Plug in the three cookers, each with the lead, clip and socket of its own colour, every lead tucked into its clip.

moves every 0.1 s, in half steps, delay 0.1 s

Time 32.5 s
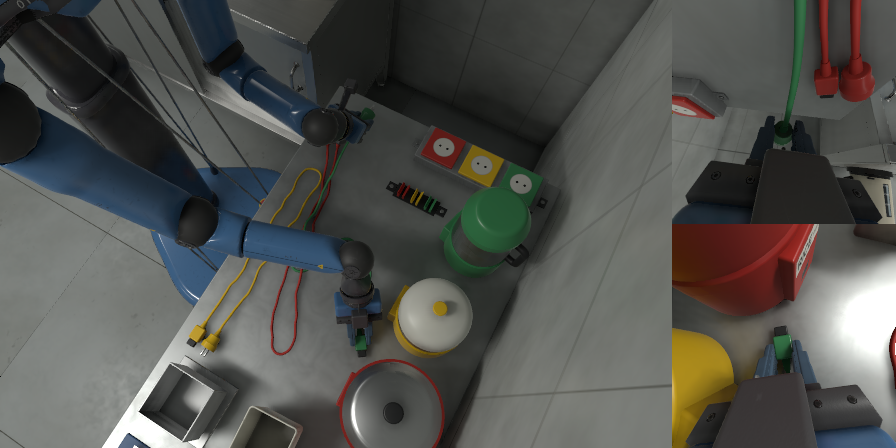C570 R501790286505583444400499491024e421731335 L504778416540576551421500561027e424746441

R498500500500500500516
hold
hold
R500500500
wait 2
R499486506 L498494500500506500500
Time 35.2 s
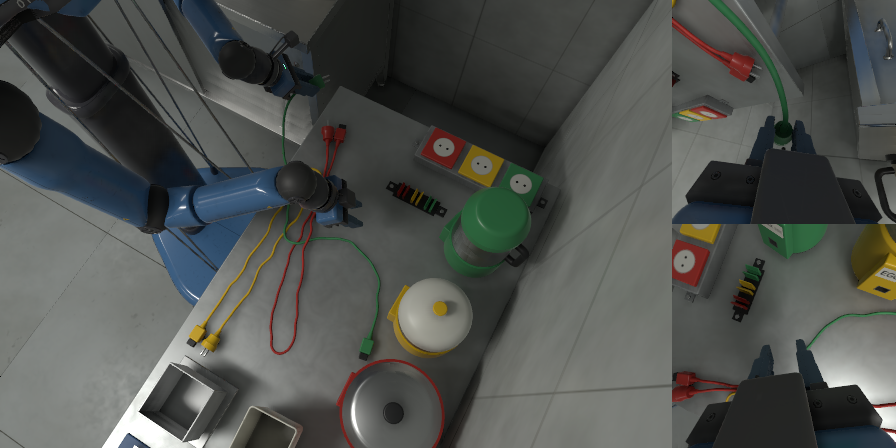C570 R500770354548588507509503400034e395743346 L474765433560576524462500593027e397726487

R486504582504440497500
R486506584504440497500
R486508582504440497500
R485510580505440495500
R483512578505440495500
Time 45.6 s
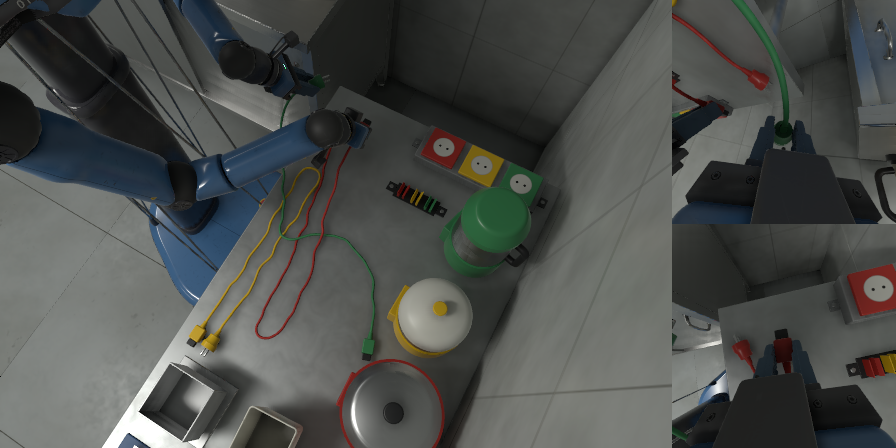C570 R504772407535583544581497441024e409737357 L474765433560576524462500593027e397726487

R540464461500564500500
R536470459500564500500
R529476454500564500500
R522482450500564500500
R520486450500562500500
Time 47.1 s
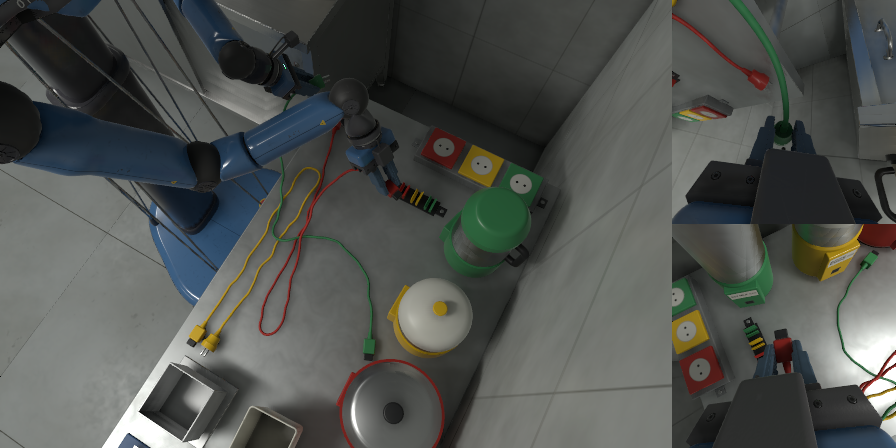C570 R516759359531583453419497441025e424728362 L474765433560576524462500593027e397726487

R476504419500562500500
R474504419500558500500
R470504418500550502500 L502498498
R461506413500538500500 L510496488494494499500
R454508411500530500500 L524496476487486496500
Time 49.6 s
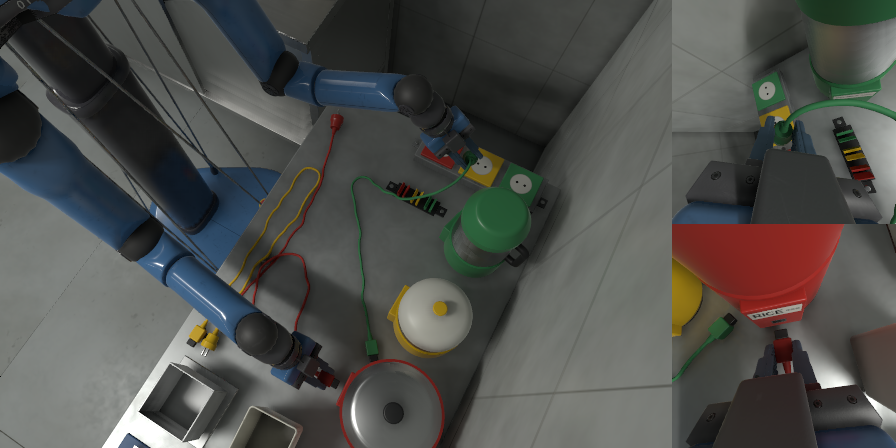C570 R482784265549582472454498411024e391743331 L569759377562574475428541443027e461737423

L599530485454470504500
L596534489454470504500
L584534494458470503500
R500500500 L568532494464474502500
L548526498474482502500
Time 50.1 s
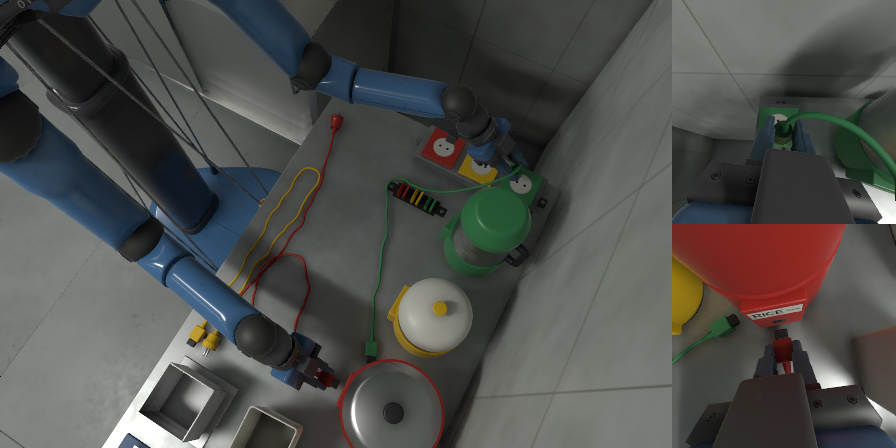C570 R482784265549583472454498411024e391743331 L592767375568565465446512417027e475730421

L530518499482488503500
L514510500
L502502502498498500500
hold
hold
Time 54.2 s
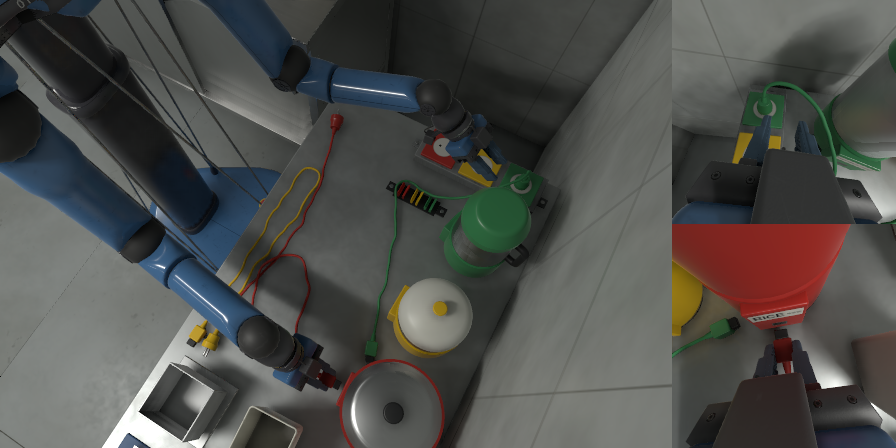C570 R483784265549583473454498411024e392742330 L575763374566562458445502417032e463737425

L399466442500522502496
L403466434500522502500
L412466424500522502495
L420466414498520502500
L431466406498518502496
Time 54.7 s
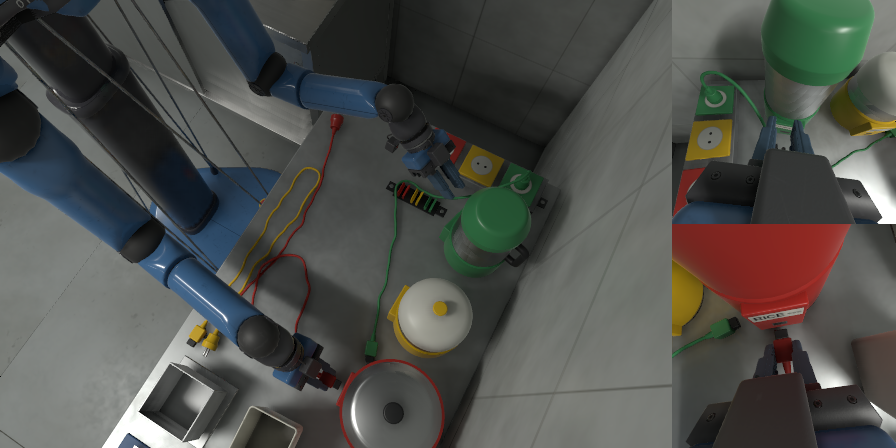C570 R483784265549583473454498411024e392742330 L549754356556563446430502429023e451741425

L439468403498518500500
L446466400496518499496
L450468397496518501500
L455468394496516501496
L461470391496514499500
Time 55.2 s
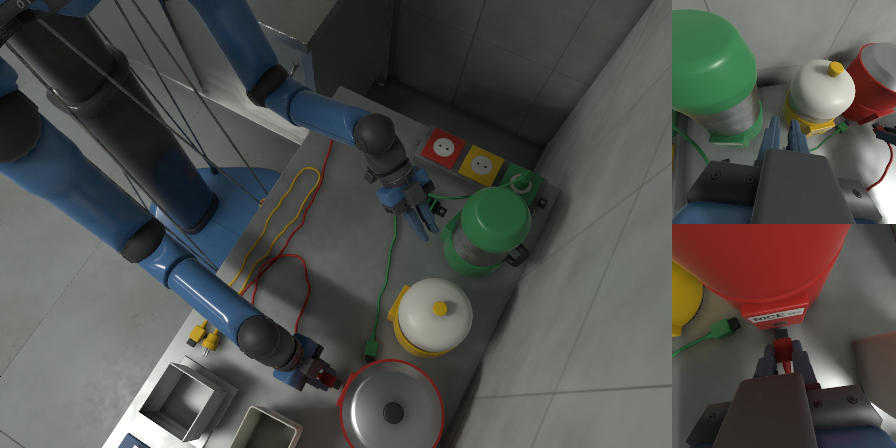C570 R483784265549583473454498411024e392742330 L533744326545561436418500442011e452739414

L465472390496514499500
L469474392496514499500
L471474389493512497497
L473474389493512497500
L475476389496512499500
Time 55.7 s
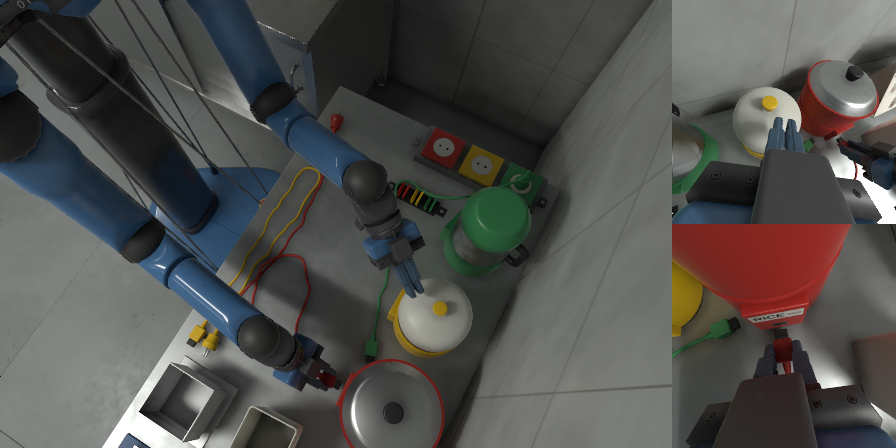C570 R483784265549583473454498411024e392742330 L525738298539558428413499451006e456732401

L477478388496510499500
L477480388493510497500
L477482388493510497500
L477482390495510497500
L477484392495508497500
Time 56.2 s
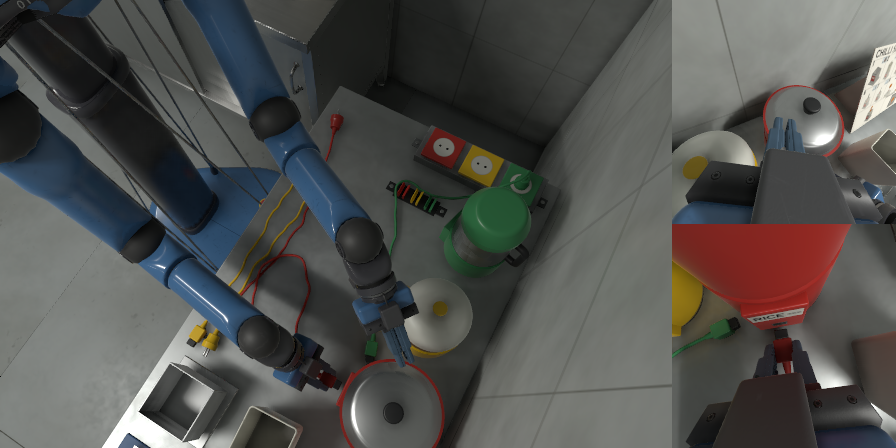C570 R483784265549583473454498411024e392742330 L519732267533554422408499460006e460718382

L480488406493506497500
L485492427495506497500
L492496457
L500498486
L500500500
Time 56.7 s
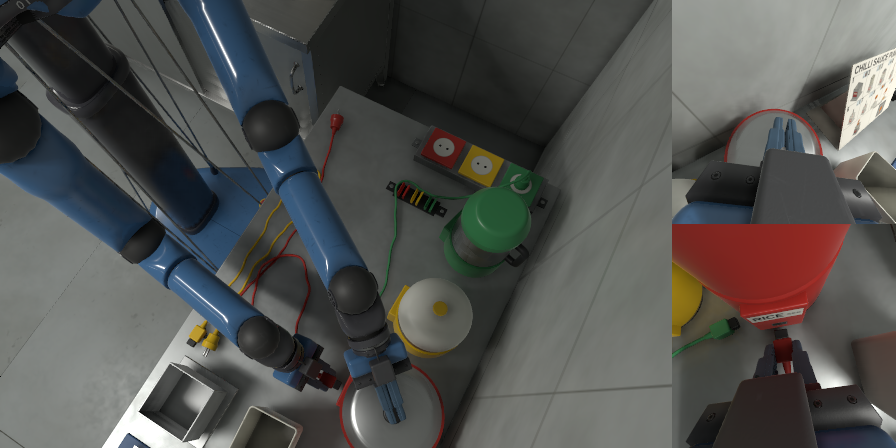C570 R483784265549583473454498411024e392742330 L515730247530551419406500465006e462698366

hold
hold
hold
L500514502
L501528504
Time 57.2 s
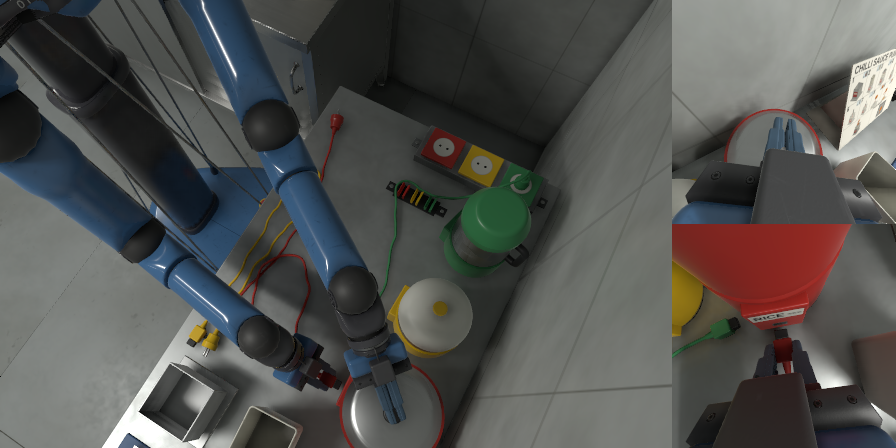C570 R483784265549583473454498411024e392742330 L515730247530550419406500465006e462698366

L501536504
R500500500 L501532504
R508500497500502498500 L498530502
R515502493 L498536502
R519502491 L499538504
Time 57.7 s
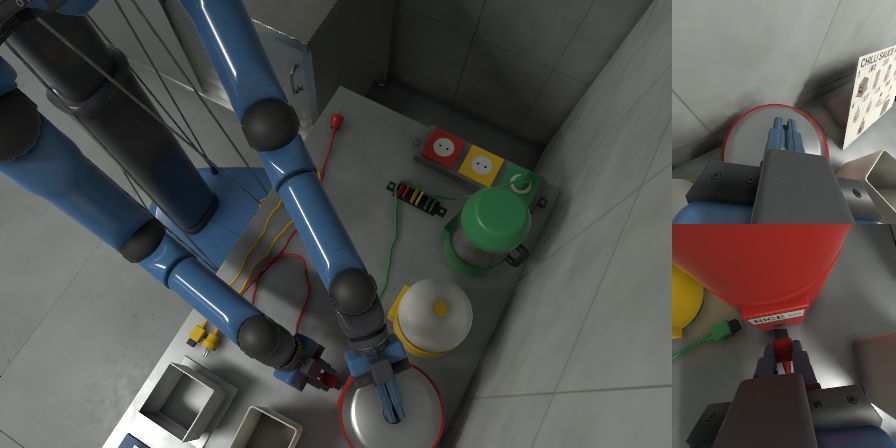C570 R484784265549582472453498412024e392742330 L515735247531548418406500465006e462698366

R518504489
R512504490
R509502494
L499540504
hold
hold
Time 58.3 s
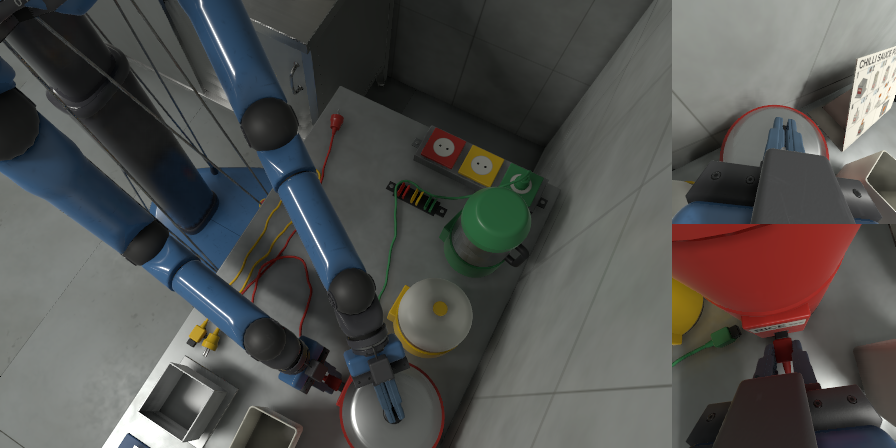C570 R486784263549583472453498412024e395741328 L515735247531547417406500465006e462698366

R517502491
R526502485
R531502482
R535502480
R533504480
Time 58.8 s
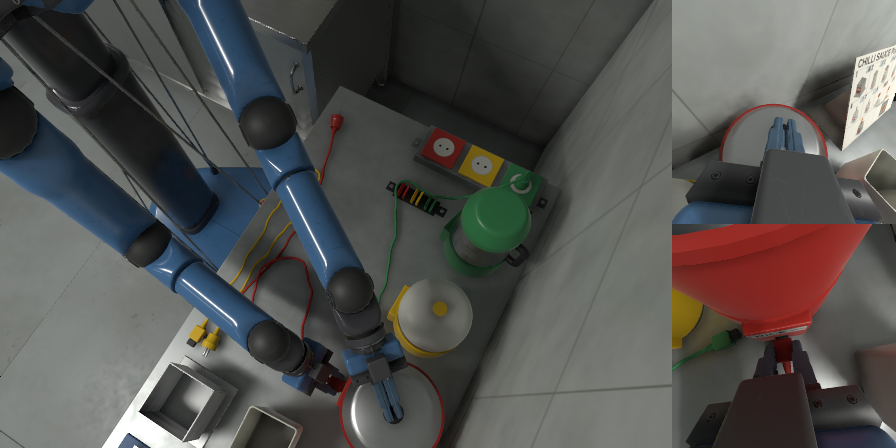C570 R488784263547584473453498412024e397740326 L514735248531547417406500465006e462698366

R527504483
hold
hold
R516504489
R507504495 L506538499
R498504500 L504526501
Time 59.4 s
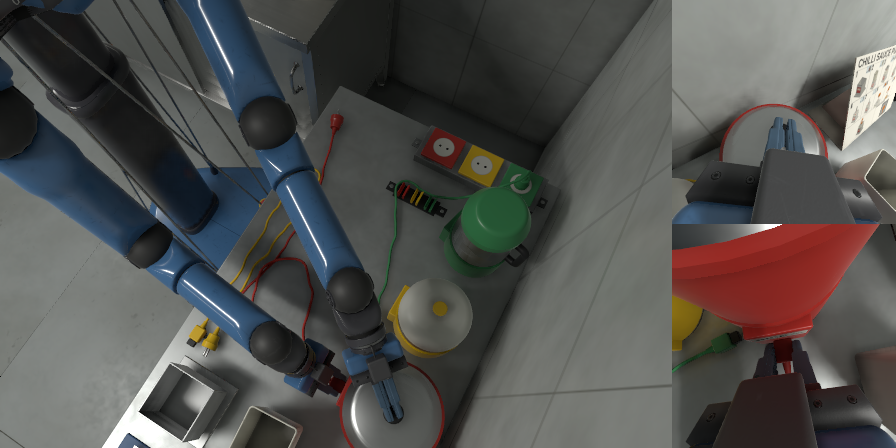C570 R489784262548583472453498412024e397740326 L515735247531547417406500465006e462698366

R490502504 L501516504
R491502506 L499514504
hold
R493502505
hold
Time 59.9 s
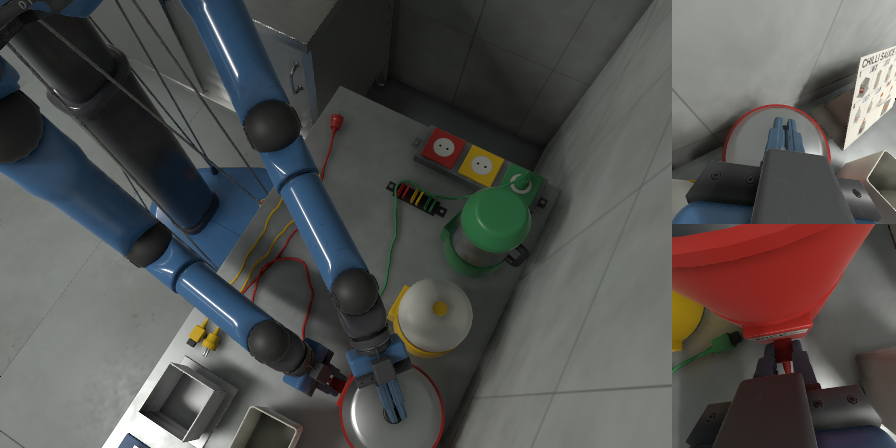C570 R488784262550582471453498412024e396741327 L516735248531549418406500465006e462699367

R491502506502500502517
hold
hold
hold
hold
hold
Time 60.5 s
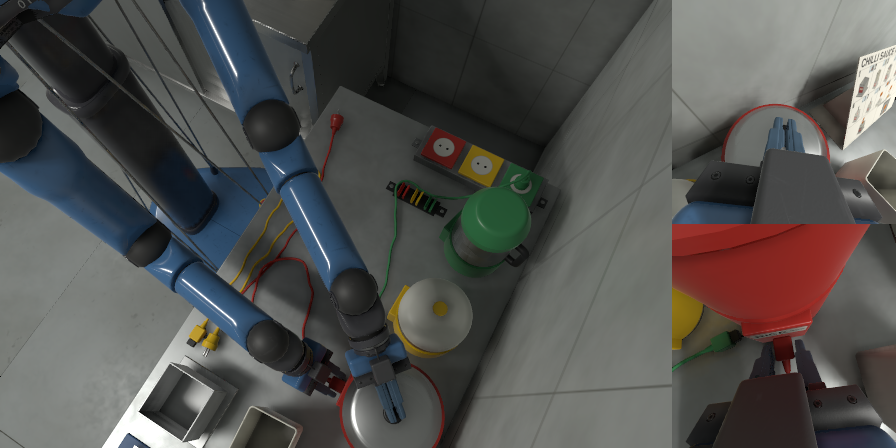C570 R487785263549582472453498412039e395741328 L515735248530549418406500465006e462699367

R502502498 L500508500
L502488500
L503466508
L509464541505498507500
R496494503 L514484583513496514503
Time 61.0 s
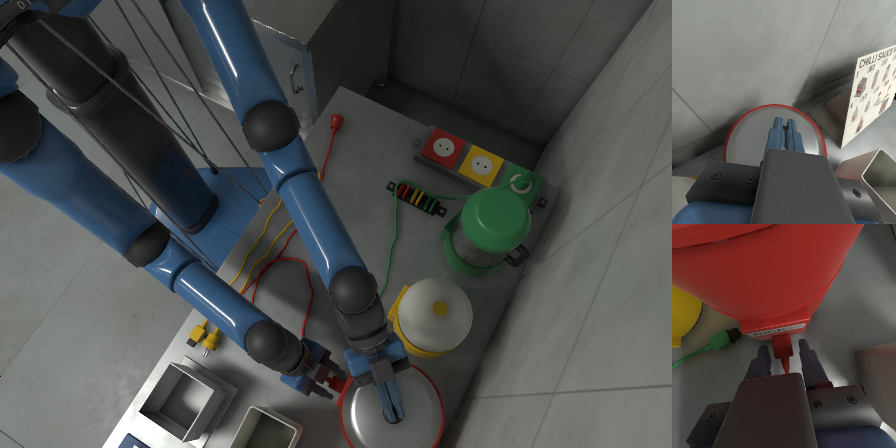C570 R487785262549583472453498412041e395741328 L515731249530551419406499465006e462703370

R489474508 L518506606515494516500
R484452515500498500500 L520522614517492517504
R487444531498490502500 L520530616517492517500
R498448547497480505497 L520530614517492517500
R523466571498466511500 L518532615517490517500
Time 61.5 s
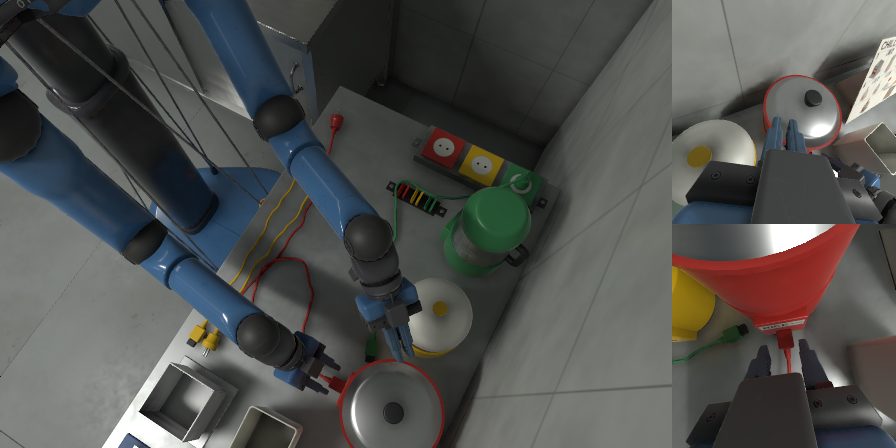C570 R484775268550583474458497409041e392742330 L520735279526566430410491458010e463719385

R544484590496454515500 L518534617517490517503
R556494600495446515500 L520536616515490518500
R559498605495442517495 L520538614515490516500
R559498607495442517500 L518540615517490515500
R557498604495442515497 L518542613517490515500
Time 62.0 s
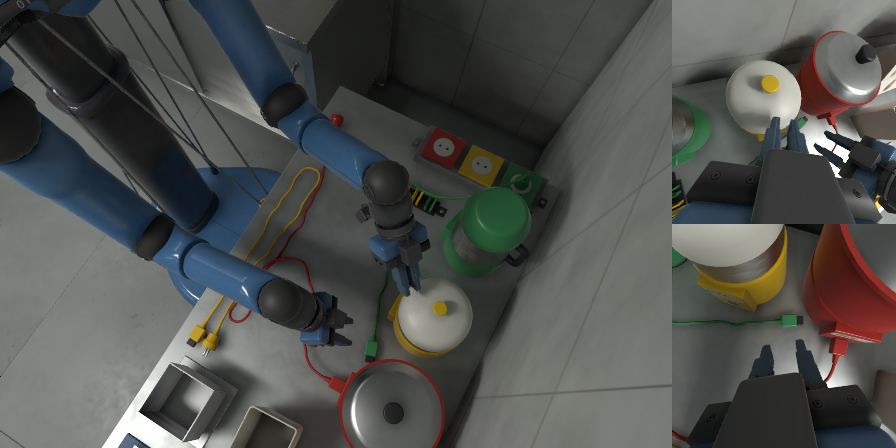C570 R496771290546588490499490401033e400740331 L524743307521578441415484449013e463727397

R554500602495442515500 L517544611517490515500
R552502599493442516497 L517546611517490515504
R549504595493442516500 L517548611515488516500
R547508593495442517500 L517552611515488516500
R544512588493442517500 L516554607517488515500
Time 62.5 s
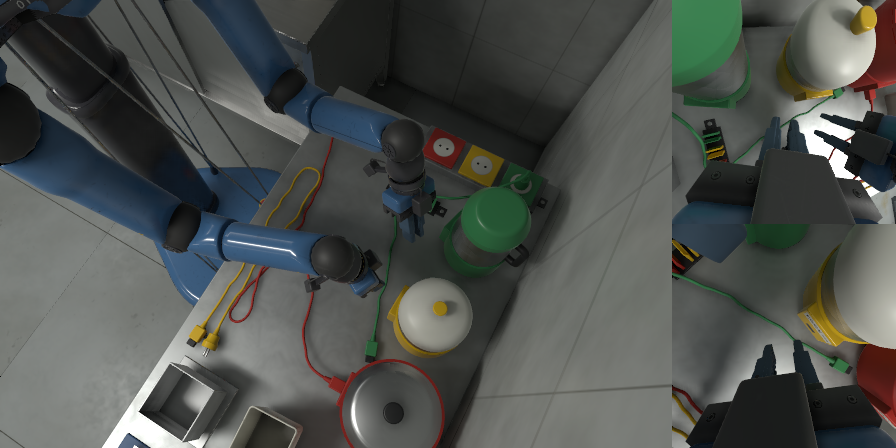C570 R511772321531595508558488419027e419732335 L529756340513589456425480437017e462734412

R539516583493442516500 L514556605517488515500
R533522575493444516500 L514558603517488515500
R530528566493444516500 L513562601519488515500
R523530553492448514500 L513562597519488515500
R515530542492456512500 L510562592517488513500
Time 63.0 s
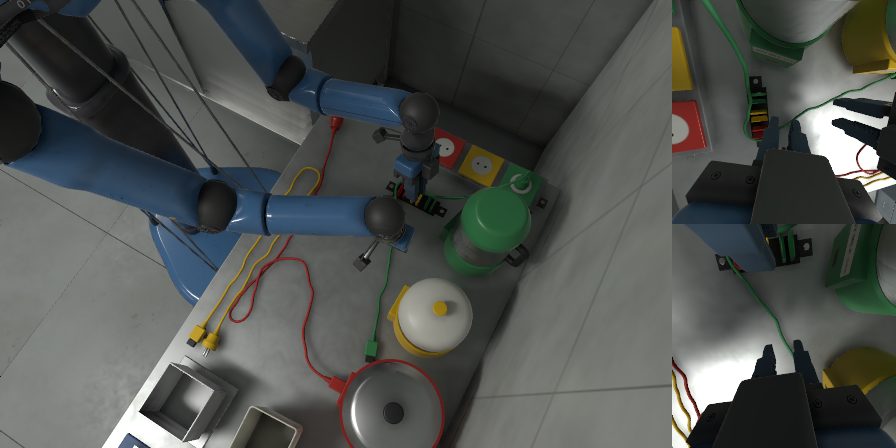C570 R520777340511599512590495457027e434721340 L533771366505595470434481427017e462736419

R509526527493468509500 L506552572512490510500
R505518515497478505500 L504536548510492508500
R501508508498488502500 L502518526
hold
hold
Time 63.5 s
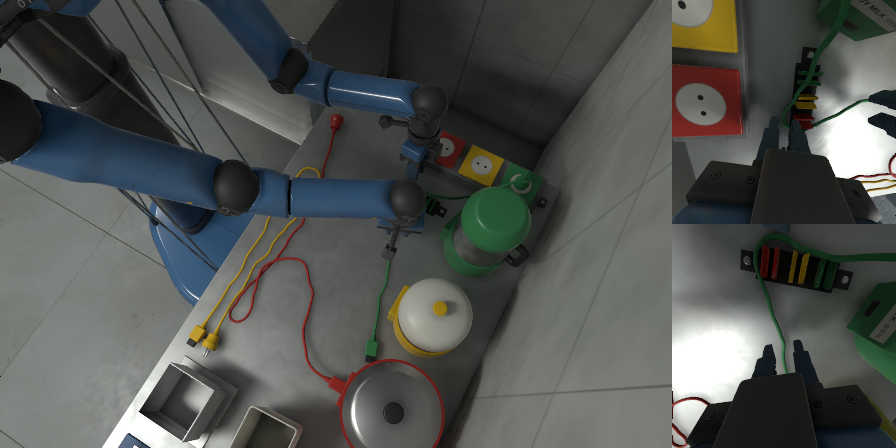C570 R523783348501600508599500485027e444711344 L534783383498598480442482420017e462737424

hold
hold
hold
R500512500504500499500
R498524502506498499500
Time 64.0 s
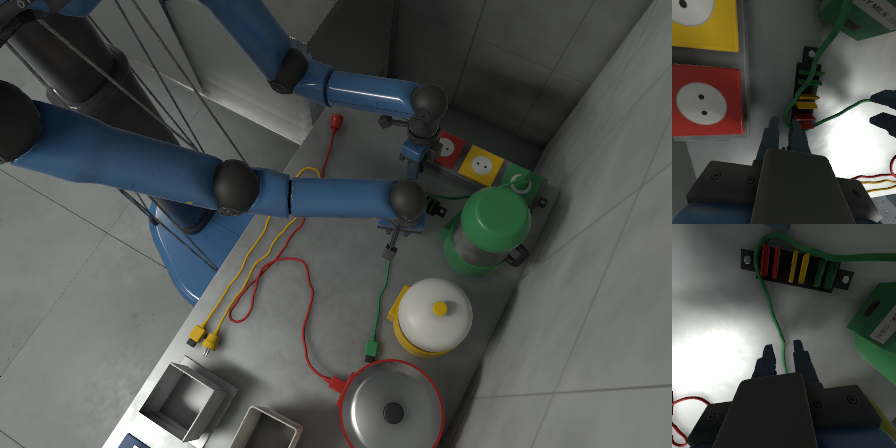C570 R523784347501600509599500484027e444711343 L534783383498598480442483420017e462737424

R496530503508498499500
R499530504508498499500
R501528504508496499500
R498524502506496499500
R498514500
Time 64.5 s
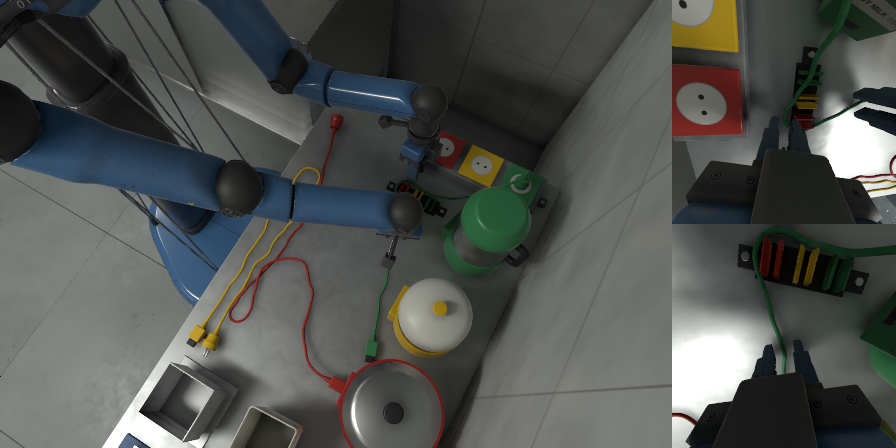C570 R523792348502599516599501487027e446709342 L534783383498598480442483420017e462737424

hold
hold
R498502500502500500497
hold
R498502500500500500500
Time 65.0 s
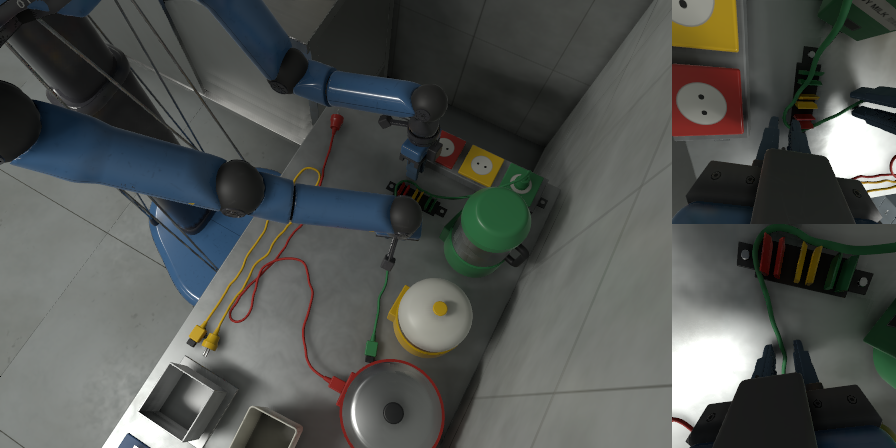C570 R523793348502598517599500488027e446708342 L534783383498598480442483420017e462737424

hold
R500502500500500500497
hold
R498502500500500500497
hold
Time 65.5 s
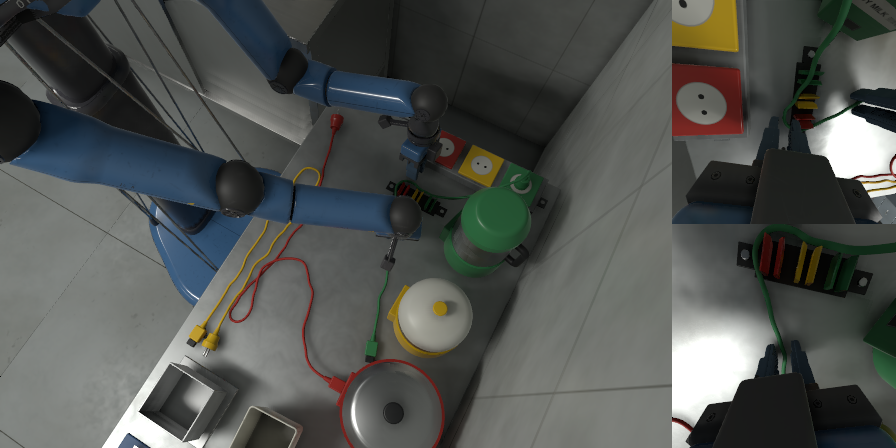C570 R523793348502599517599500488018e446708342 L534783383498598480442483420017e462737424

R500502500500500500497
hold
R500502500500500500497
hold
R500502500500500500497
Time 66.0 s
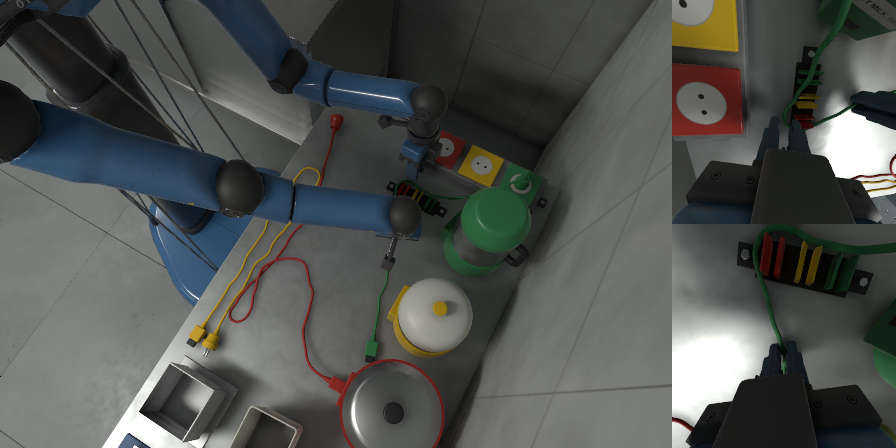C570 R523793348502599517599500488012e446708342 L534783383498598480442483420017e462737424

hold
R498502500500500500497
hold
R500500502
R502494514 L503500508
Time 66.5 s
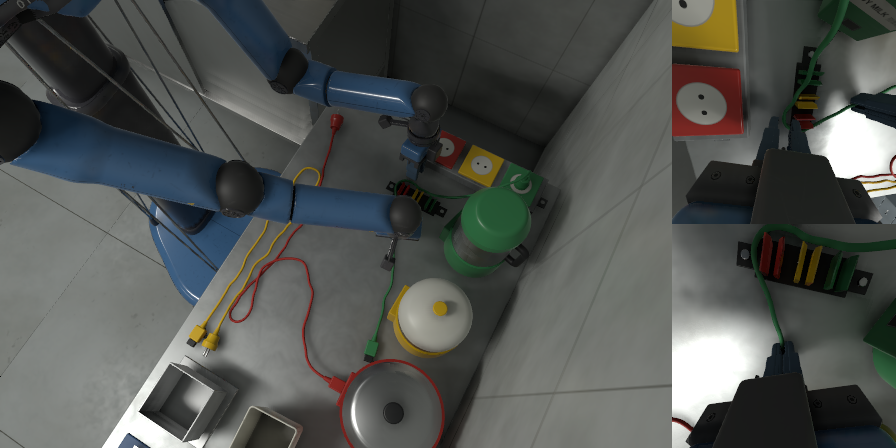C570 R523793348502599517599500487005e446708342 L534783383498598480442483420017e462737424

R506486525 L508500513
R509482529500500500508
R509482529
R505490517
hold
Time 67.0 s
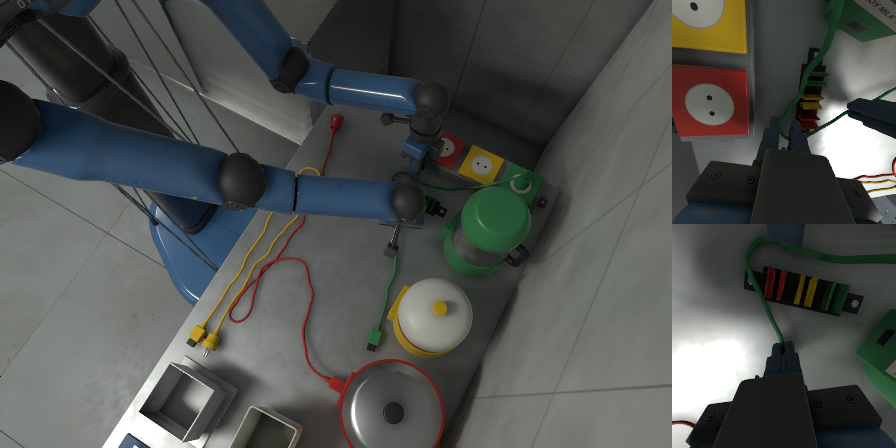C570 R524789355502599517599500488005e447707345 L536783385498598480442483420017e463737424

hold
hold
hold
hold
L495512505506496499506
L489524508510492496500
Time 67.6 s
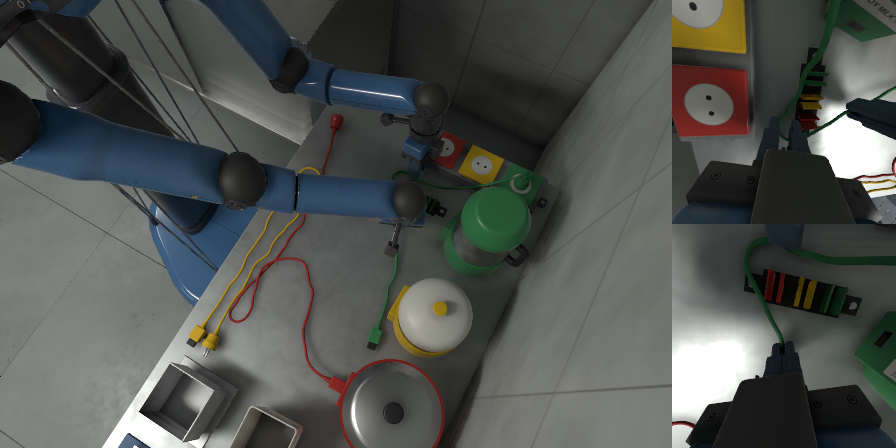C570 R525789355502599517599500488005e447706345 L536783385498598481442483420017e462737424

L485532509511492496500
L487532508511492496500
L487530508510490498500
L489526506508492497497
L492516503506496497500
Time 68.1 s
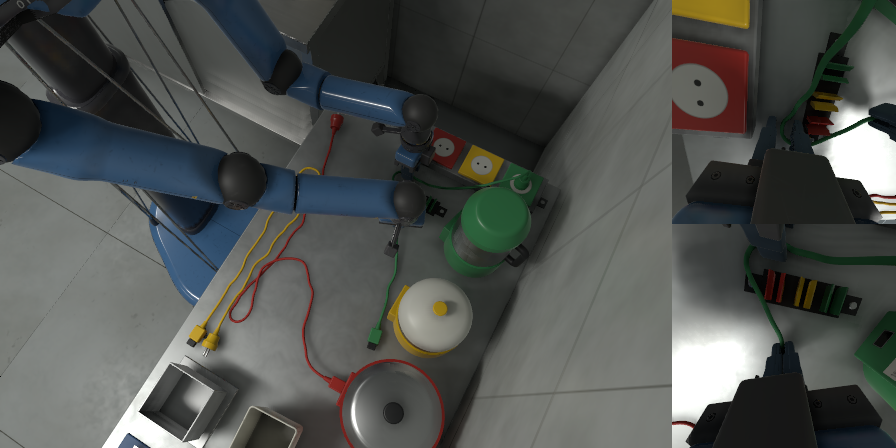C570 R525789355502599517599500488005e447706345 L532792387502600491449493414023e457739424

hold
L500500500500500500496
L500500500500500500497
hold
L500500500500500500497
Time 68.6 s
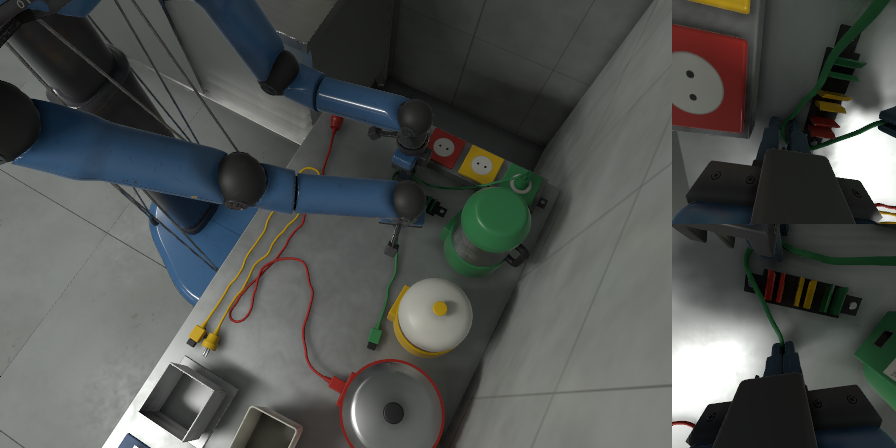C570 R525789355502599517599500488005e447706345 L531793387503600493450495414017e457739424

hold
L500500500500500500497
hold
L500500500500500500497
hold
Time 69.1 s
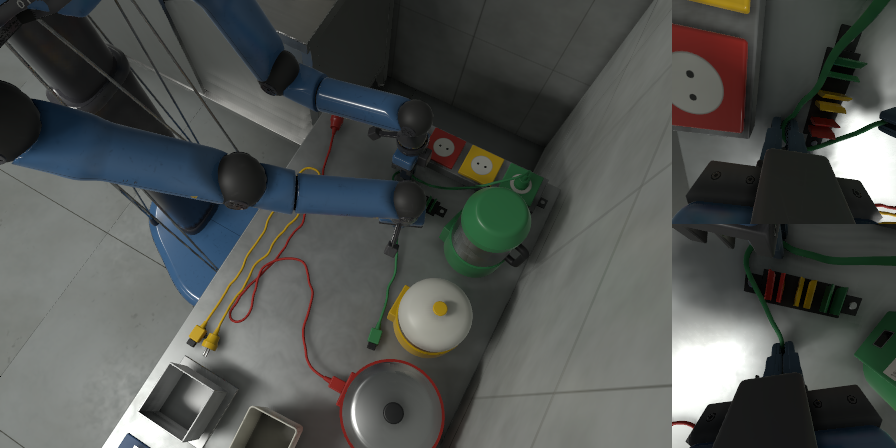C570 R525789355502599517599500488005e447706345 L531793387503600493450495414011e457739424

R500496500500502500500 L502496500500498500497
R504482499500506498500 L510474498500482502500
R506470497499512496500 L518452497500466502500
R505478495499516496500 L522458496502458502500
R507492495501516494500 L523478494503454504500
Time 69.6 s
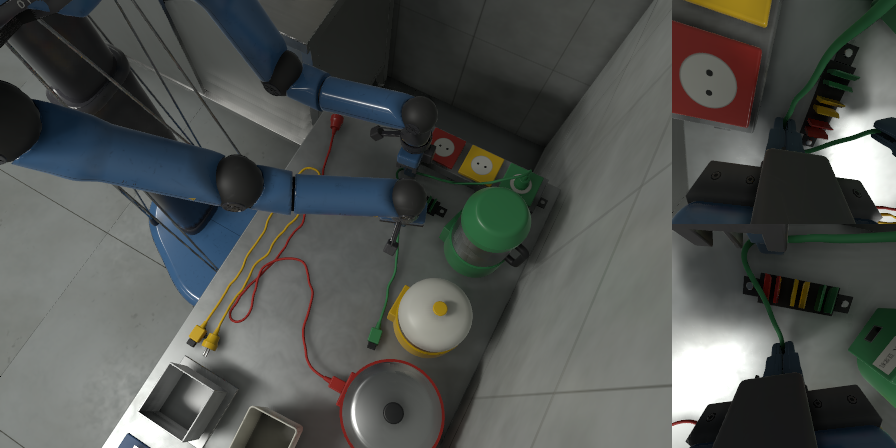C570 R526785354505599516598498481005e444711345 L534787387503600494466495406005e461738423

R509500492501516494500 L527494491503452504508
R510502490499516494500 L529498491502452502500
R512500488499514496500 L529500489500454502500
R510498486501514496500 L529498489500456502500
R509498484501514494500 L529498489502458502500
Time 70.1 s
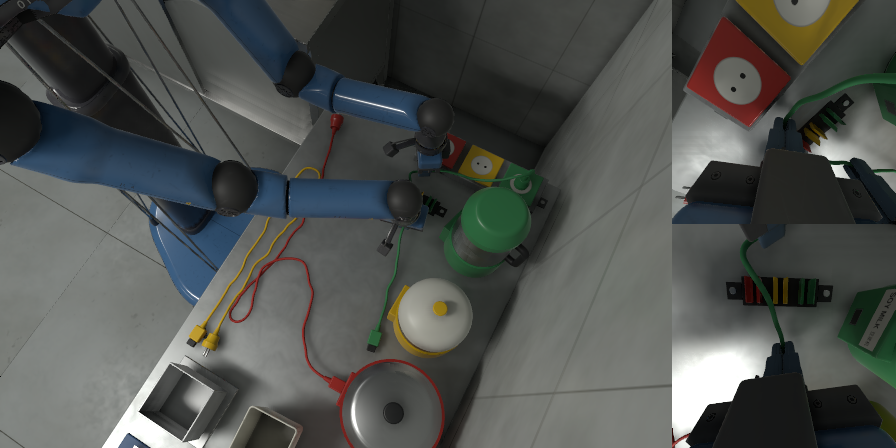C570 R528785352511598515595494468005e442713344 L541785385502600497505497400005e467734420

R507500481499514494500 L526498487502460502500
R504500479499514496500 L526498485500462502500
R502500477499512496500 L526500485500464502500
R502502477499510496500 L522502488500468502500
R502502479500508498500 L518504489500474502500
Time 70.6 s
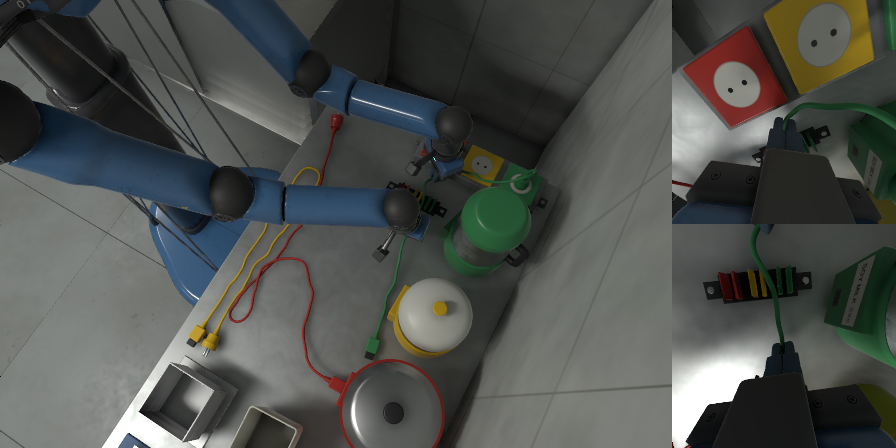C570 R530785347518597514589490456005e440715342 L548785381501600499542499409005e475728415

R501502484500508498500 L515504491500478500500
R500500486500506498500 L513504494502482500500
R498500490 L508502499
hold
hold
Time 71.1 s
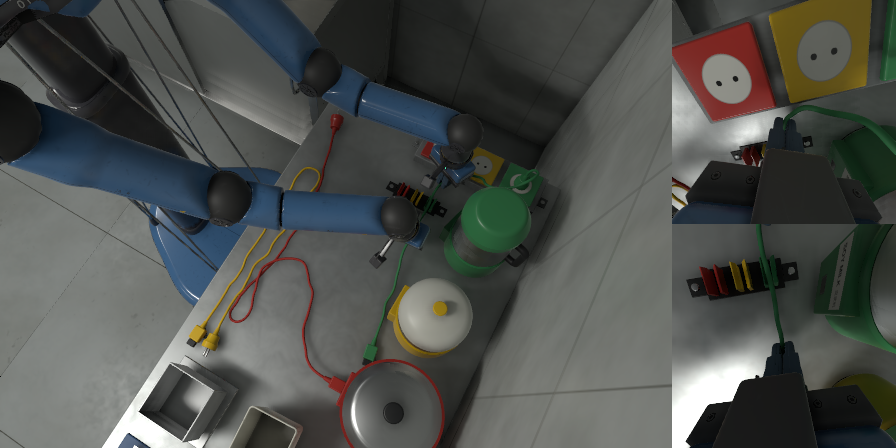C570 R531785343521597513586488451005e439716341 L552786378500600500558500418006e480724413

hold
R497510496 L501508506
R497520496 L503518506
R497522496 L503522504
R497522494 L503522504
